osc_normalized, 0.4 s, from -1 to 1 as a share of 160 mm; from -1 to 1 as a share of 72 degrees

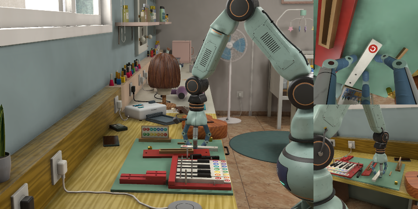R 349 -148 25, 1 0 -100, -6 -100 0, 48, tips 0 -32 147, 28 16 146, -28 16 147. Base. Camera 371 1483 521, 8 -98 -20, -100 -8 -1

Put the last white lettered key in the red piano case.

[0.000, 0.000, 0.000, 0.000, 0.000, 0.000, 0.72, 0.000, 0.049, 0.001, -0.052, -0.036, 0.002, 0.052, -0.029, 0.002, 0.000, 0.000, 0.000]
